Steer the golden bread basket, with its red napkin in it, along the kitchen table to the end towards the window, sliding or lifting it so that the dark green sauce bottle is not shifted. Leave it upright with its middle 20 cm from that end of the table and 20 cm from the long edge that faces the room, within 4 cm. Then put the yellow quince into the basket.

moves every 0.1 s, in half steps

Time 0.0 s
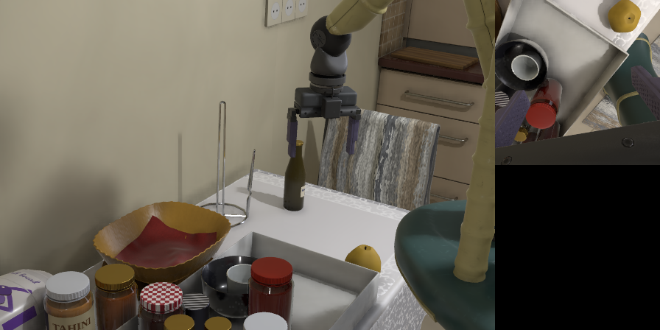C522 R540622562499600500598501522110e585514522

R500500500500500500497
R494506505499498503500
R483516512498496505493
R471528522496492506500
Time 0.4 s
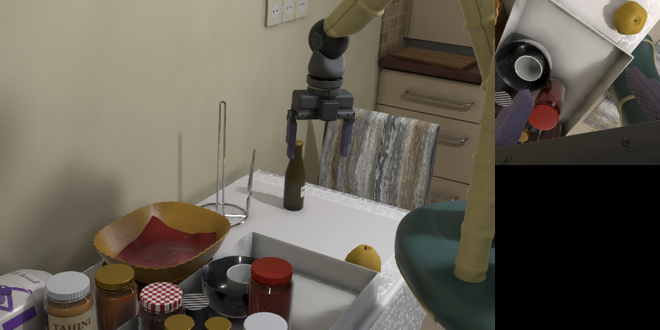C522 R537625564497600499597503524100e583515523

R458538532495488509492
R448548539493486514500
R441554544492484517491
R438558548490482518500
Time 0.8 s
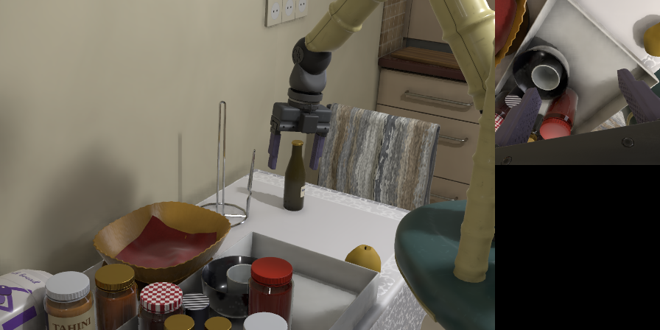C522 R525635573488599493593514534083e574522536

R436560549490482518492
R435560550493484519500
R436558547493484519491
R436558547491482519500
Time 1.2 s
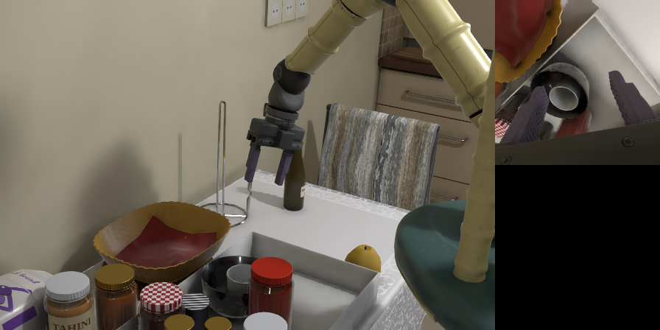C522 R511648583477596484585528545066e568536554

R436558549491482519492
R436558549492482517500
R437556546492482517494
R442552542492484517500
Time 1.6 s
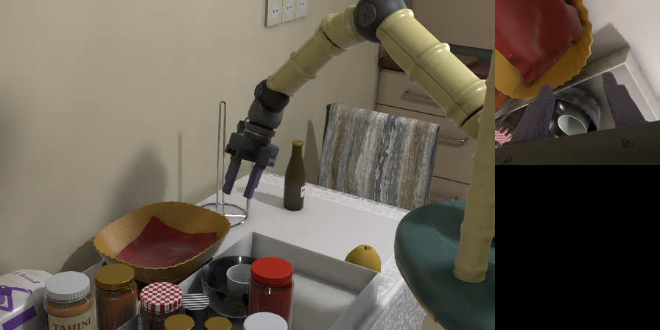C522 R497661593468591474574541553052e563555569

R451544538493488514500
R462534528496490511500
R473524519498492510500
R485514511
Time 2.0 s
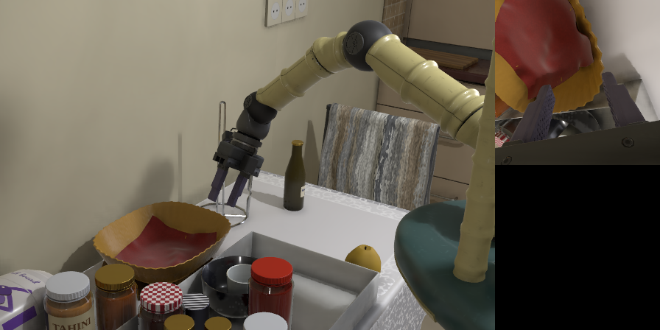C522 R490667599464588469567548557052e561571577

R495504504501500502497
hold
R499498498500500500500
R500500500
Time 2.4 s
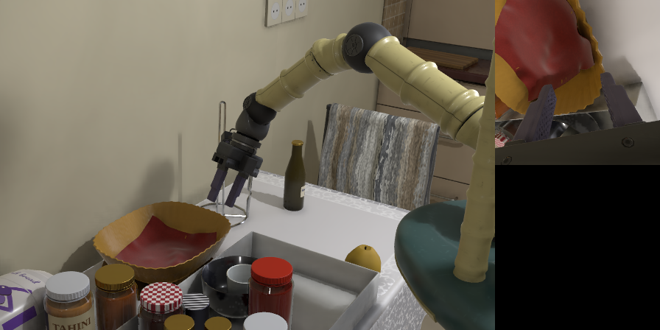C522 R489668599463588469567548557049e560572577

hold
hold
R500502500
R497518499
R495536498500502500500
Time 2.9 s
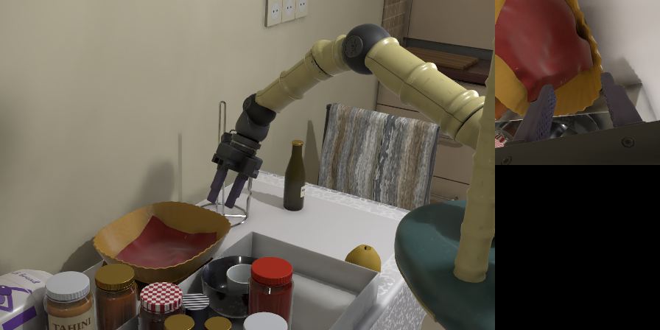C522 R489670599463588469567548557049e560574577

R493552499
R493558499500502500483
R493552499500502500500
R496538500500502500460
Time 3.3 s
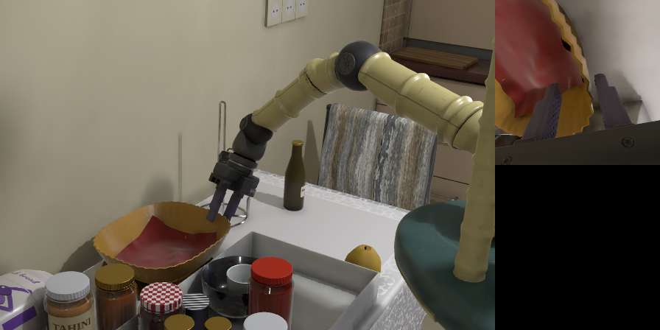C522 R487681599463588469568548556032e558583579

R497522499500502500468
R500508500
R500504500
hold
hold
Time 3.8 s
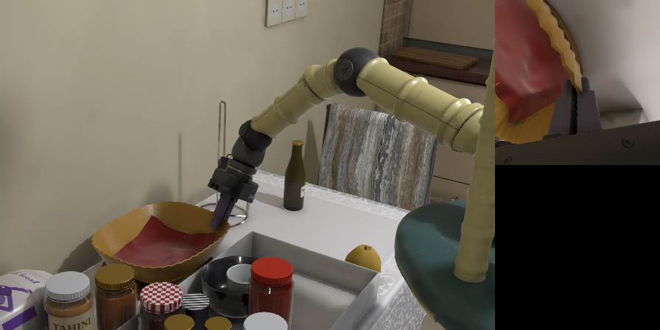C522 R487684599463588469568548555003e557585579

hold
R502492499
R503478501
R508462503
R516452506
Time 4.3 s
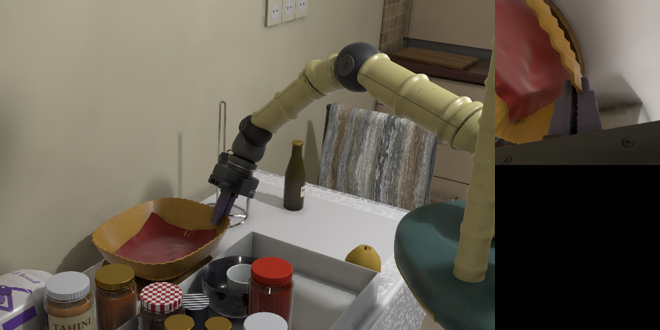C522 R488680599463588470568547555003e558581579

R520452511499500503500
R518458510
R511476504
hold
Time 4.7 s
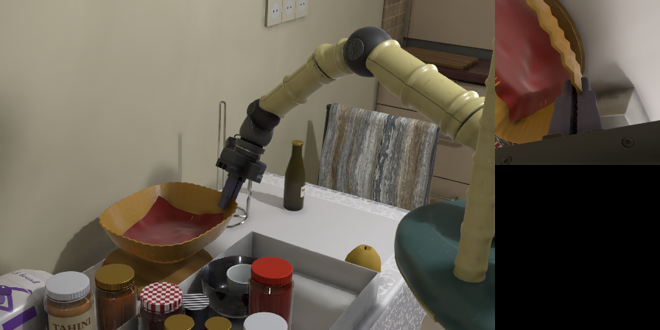C522 R492672601463588470568548555003e562574579

hold
R500498500
hold
hold
R517476508
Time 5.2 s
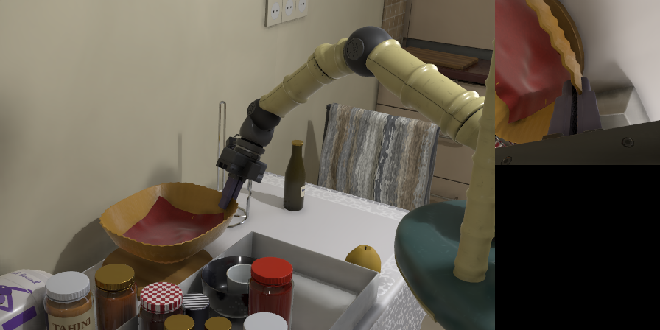C522 R492672601463588470568548555003e562574579

R535452515
R552434522499500503500
R565430527
R575432530e550442499
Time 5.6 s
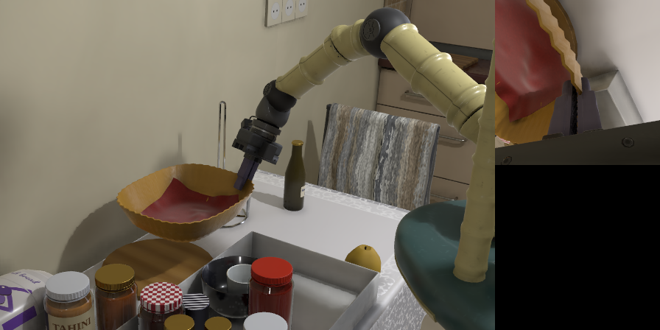C522 R502660606463588470568548556003e571564580

R584440530e552448498
R593454530e561456503
R601468533e565466508
R603482532e565476512
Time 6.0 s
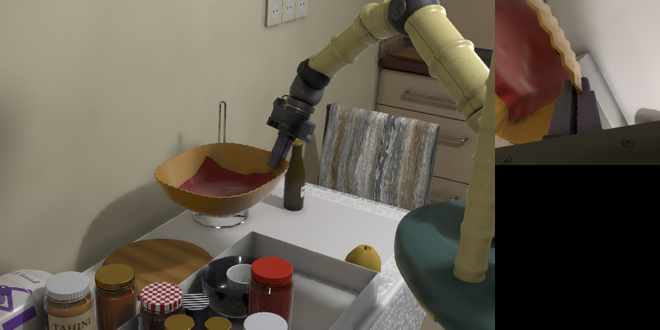C522 R522650613463588470568548556003e583554580

R603490532e563484513
R603496534e561492514
R603498534e560496512
R602500535e559502513
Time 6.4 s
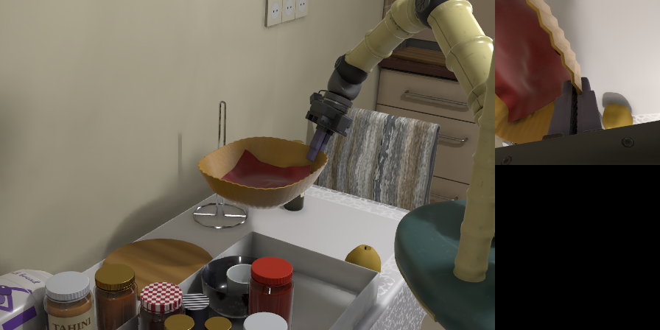C522 R545649620463588470568548556003e596551583

R601500540
R600502542
R599506543
R596516546
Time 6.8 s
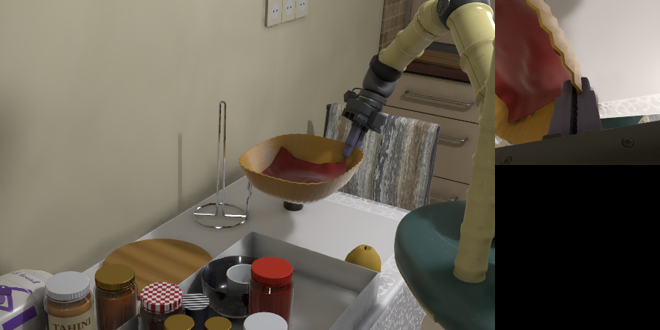C522 R567649630463588469568548556003e608554587

R591530546
R584546545
R575560545
R566572545
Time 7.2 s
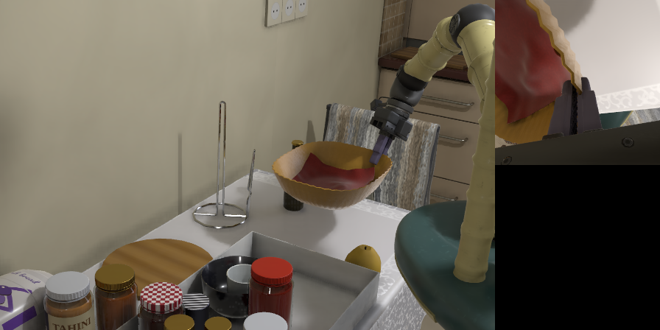C522 R584657639463588469568548556003e618566593

R558580542
R546584534
R533582524
R519570513
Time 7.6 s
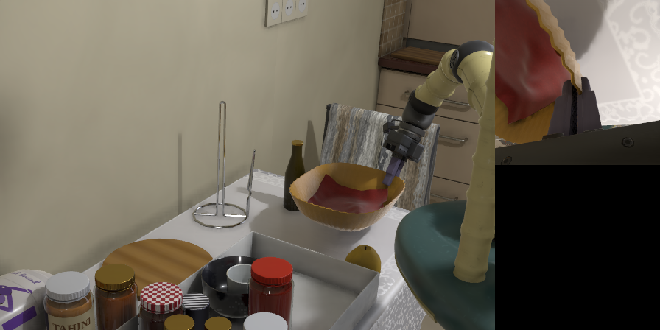C522 R596675647463588469568548555003e622586599

R509554505
R502538499
R499526498
R497512499
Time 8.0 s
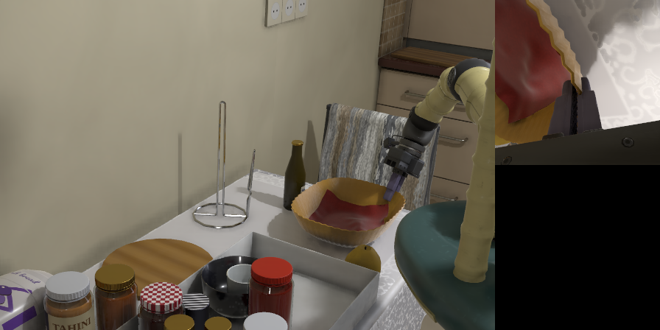C522 R598686649463588470568548556003e622594600

R497502499499500503500
hold
hold
R500500500
hold
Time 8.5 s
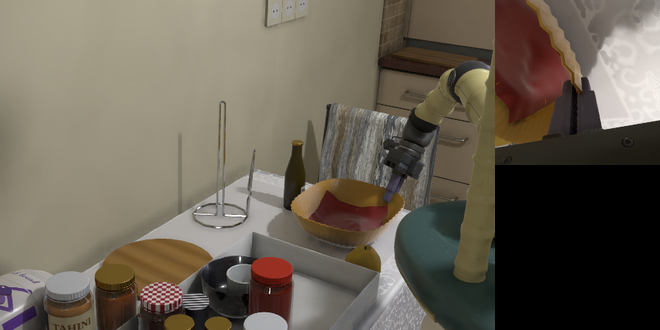C522 R597687649462587469568549555003e623595601

hold
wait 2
R500500500502500499537
hold
R499502498500500500500
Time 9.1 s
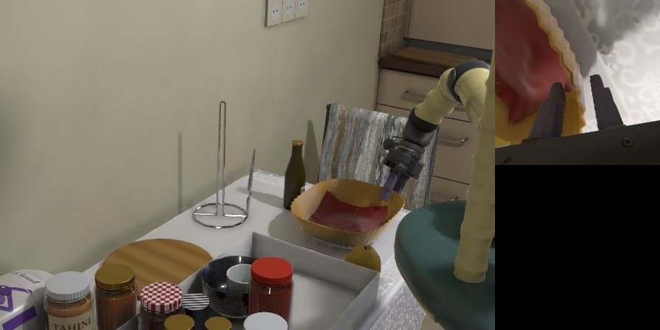C522 R597687649463588470568548556028e622594601

hold
hold
hold
R503482503500500500503
R510462507500500500510
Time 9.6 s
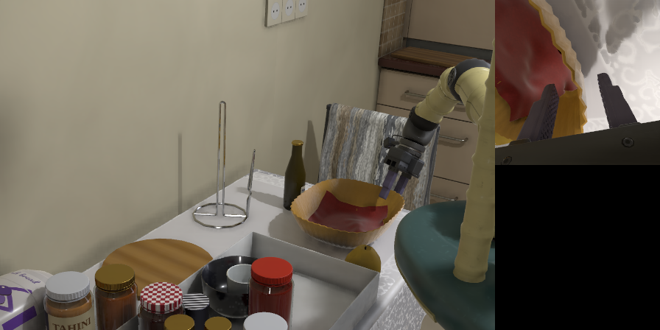C522 R598685649463588470568548556050e623594600

R513442509
R512430508500502500509
R503436488500506496500
R490450463502512490507
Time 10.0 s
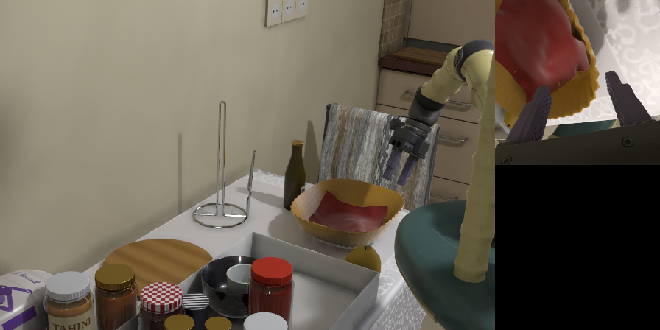C522 R599672648464589471571546553066e624583598

R476474443503518488500
R470494430503520488506
R468504420504522485500
R465504413505526482507
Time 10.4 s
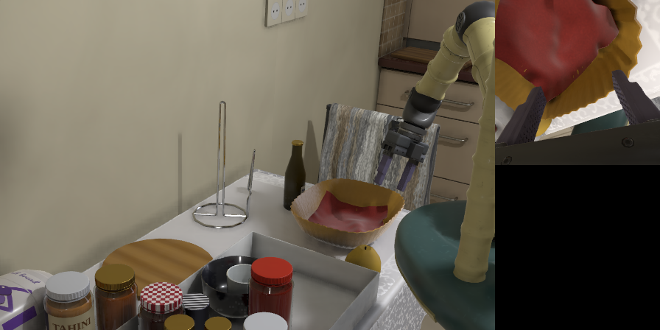C522 R593671632469593480583536542079e619562591

R460504408505526482500
R460504406503526483507
R462506407503526483500
R460506408505526482506
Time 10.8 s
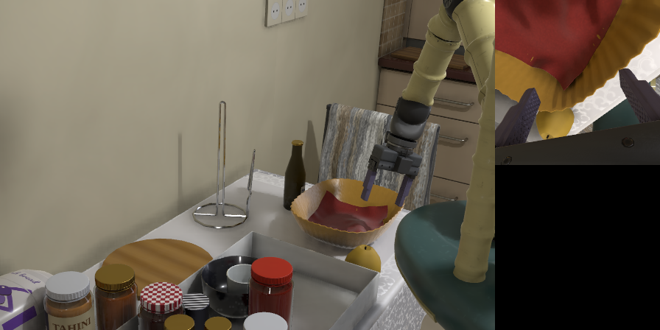C522 R584672612478597489594524525092e609548583

R460504406505526482500
R462504407503526483507
R462504407503526483500
R461504410505524482505
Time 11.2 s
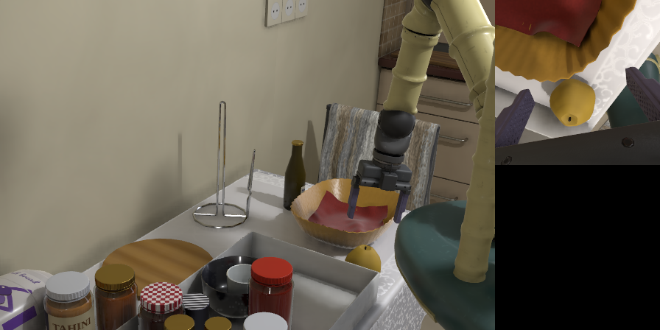C522 R576673591489599496599511506104e593541574

R464504415503522483500
R471504426502520486500
R478502442504516489500
R484502459503512492500
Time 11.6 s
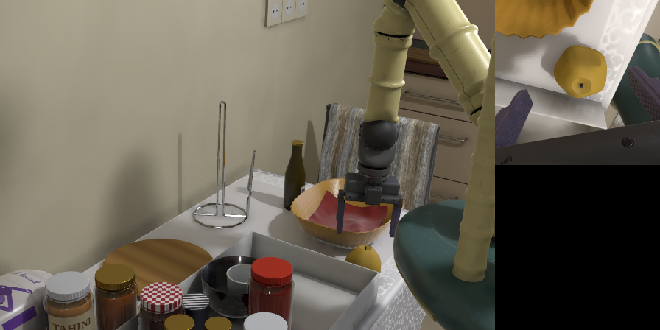C522 R570674577499600500600501492104e577539564

R493500475500506496500
R497500488499502498503
hold
R497500499
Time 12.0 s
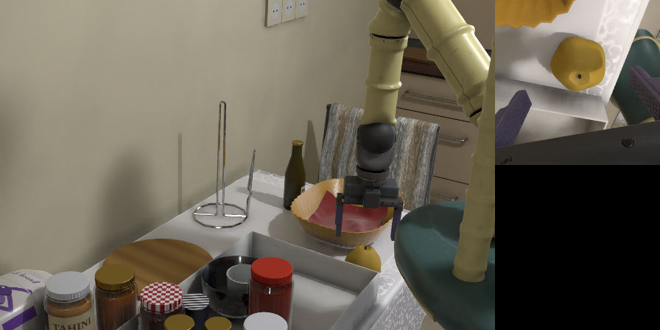C522 R569674575500600500599500489107e574539562

hold
R499498498
R502500504
hold
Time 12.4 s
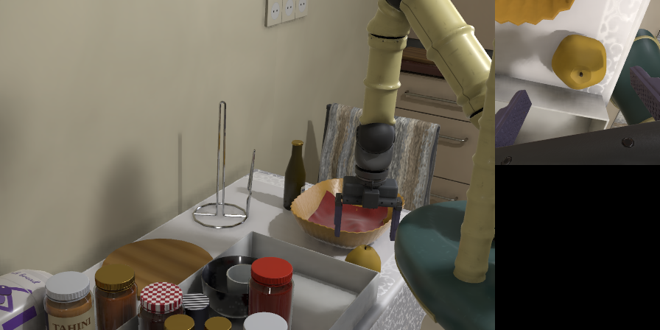C522 R569674575500600500599500490107e573539561

hold
R500502500
R500516500
R502532499500504500500
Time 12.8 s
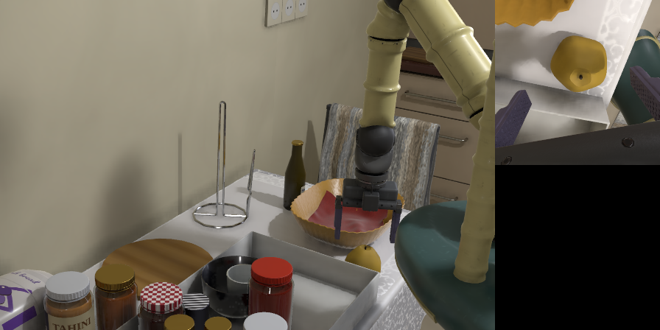C522 R569677575500600500599500489107e573540563

R501550497500506500500
R501562497500508500500
R501564497500508500500
R501560497501506502476
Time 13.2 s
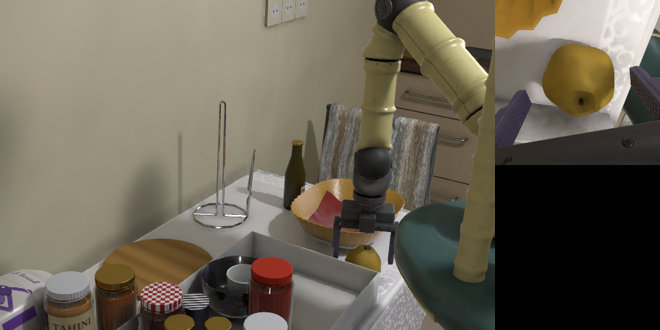C522 R569690574500600500599499484107e574552574

R500548496501506502500
R501534497
R501516497500502500500
hold
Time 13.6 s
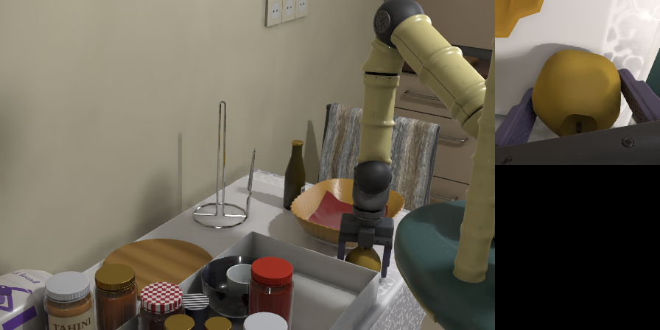C522 R569696574500600500598500481083e575560580

R500498500
hold
hold
hold
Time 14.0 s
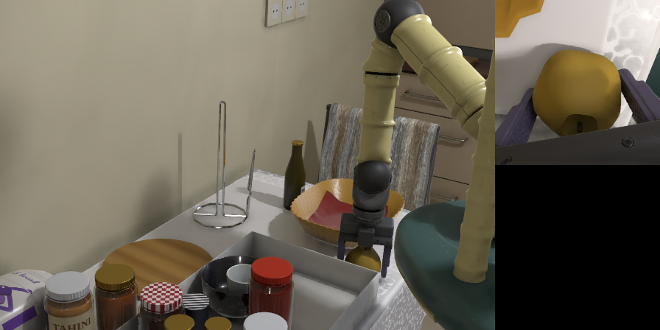C522 R569696574500600500598500481083e575560580

R500500500500500500496
hold
R500500500500500500496
hold
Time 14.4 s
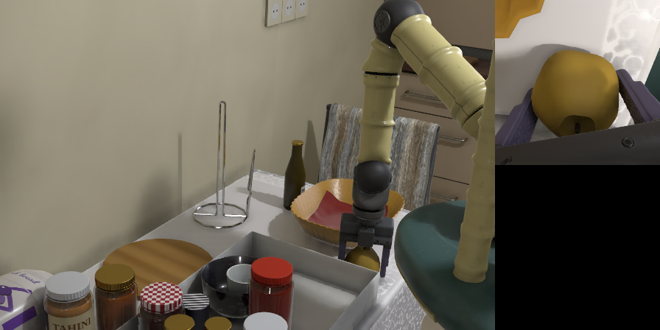C522 R569696574500600500598500481078e575560580

R500500500500500500496
R500500500500500500505
hold
R500500500500500500505
hold
R500490500
R500474500
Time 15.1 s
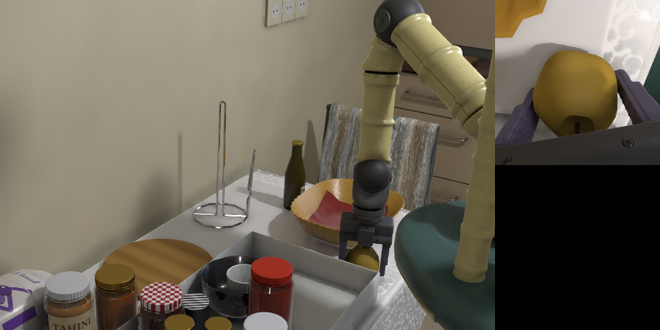C522 R569695574500600500598500481076e575559580

R500454500500500500505
R501432502
R501418513
R502414530
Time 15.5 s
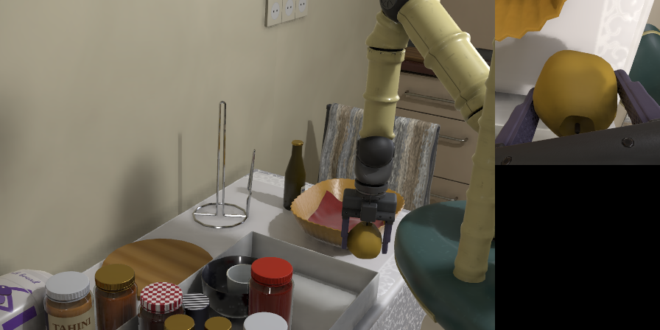C522 R569680576500600500598500481076e574546570

R502426552
R500448577e477478460
R501470594e481504491
R504488601e488522517
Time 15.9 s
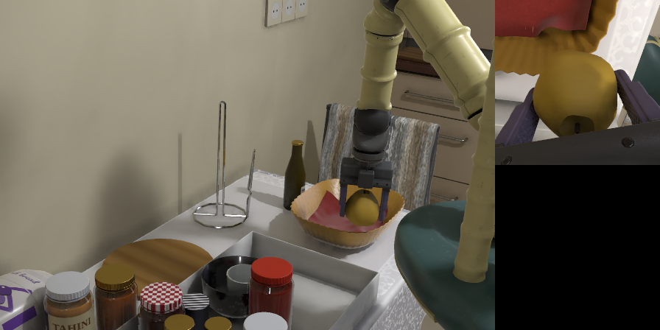C522 R569670591500600499598500481076e571540561

R505498603
R504500601
R504502599
R504508599
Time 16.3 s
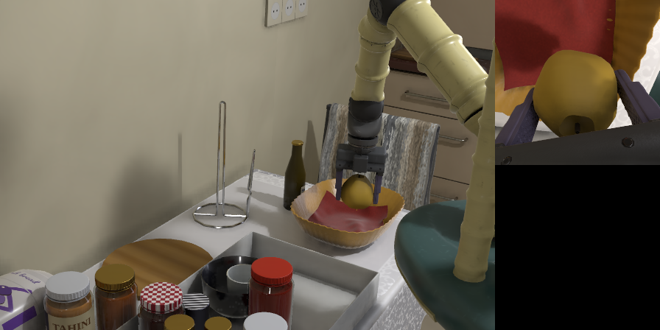C522 R570671616500600499598500481076e570548568

R504528591
R504554571
R503572545
R500574520
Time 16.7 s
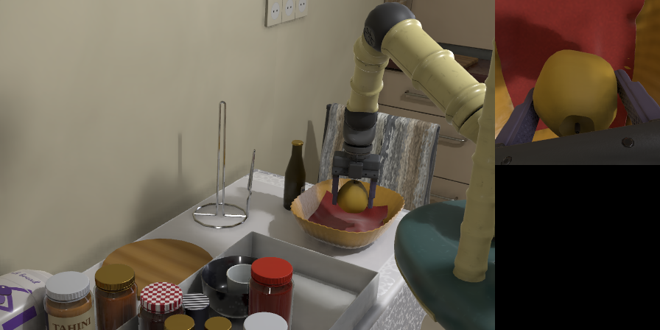C522 R571683629500600499598500481076e570563579

R499564503
R500550496
R498536496
R499526498
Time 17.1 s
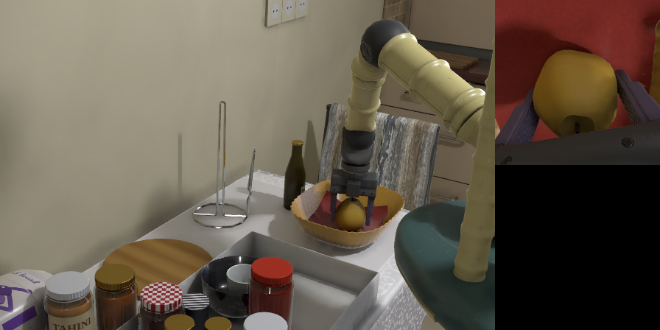C522 R570694629500600500598500481076e570571583

R500514500
R502504499
R501502497
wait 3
R500498500
hold
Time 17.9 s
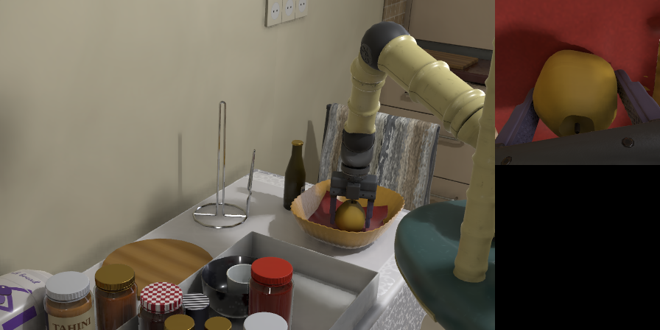C522 R570695630500600500598500481076e570573584

hold
hold
R500500500500500500524
hold
hold
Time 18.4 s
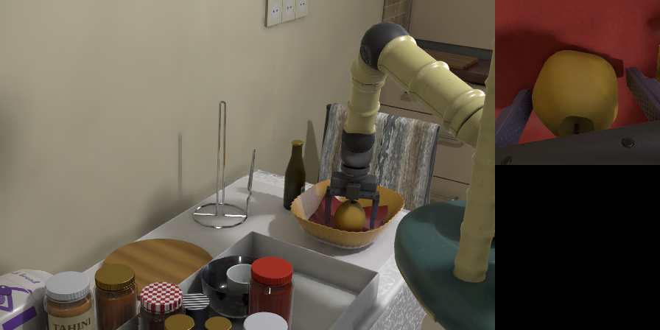C522 R570695630500600500598500481100e570573584

hold
hold
R499488498
R501470497
R502446499
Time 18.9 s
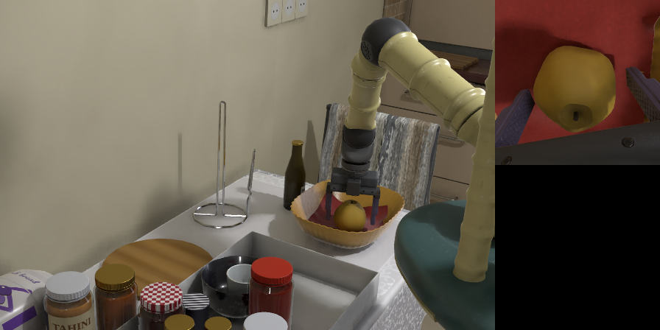C522 R571691629500600500598500481100e571570583

R500426500
R498410501
R500400500
R501404502
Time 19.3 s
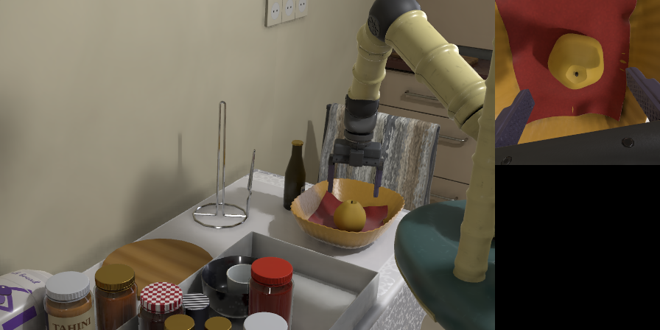C522 R570673629500600500598500481100e572557576

R500416500
R500436500
R500454500
R500474500
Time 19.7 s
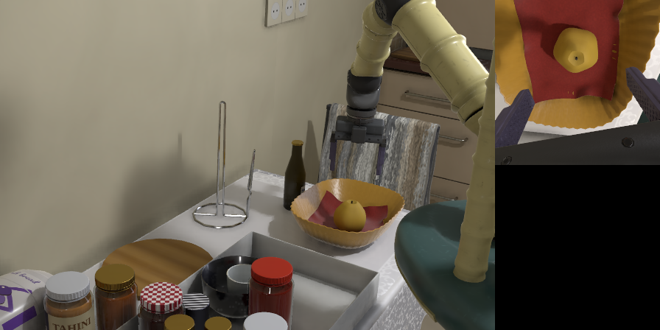C522 R570658629500600500598500481100e573548571

hold
hold
hold
hold
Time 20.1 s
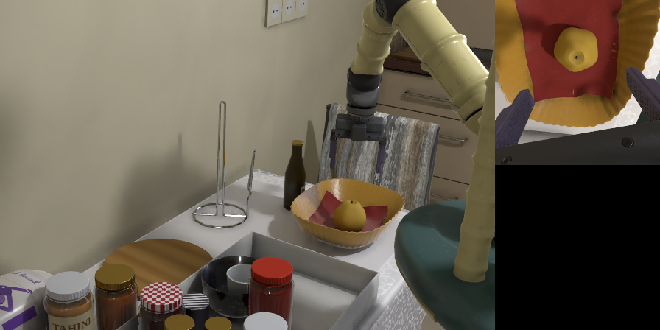C522 R570657629500600500598500481100e573548570

hold
hold
hold
hold
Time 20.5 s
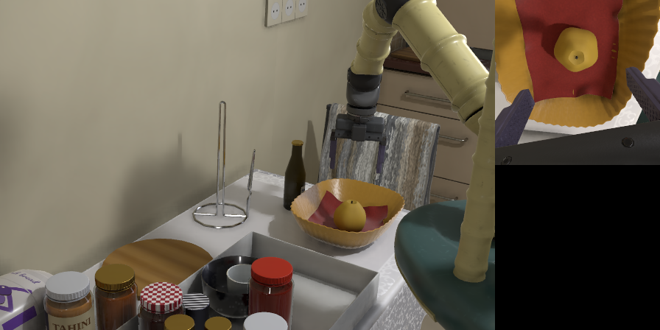C522 R570657629500600500598500481100e573548570

done
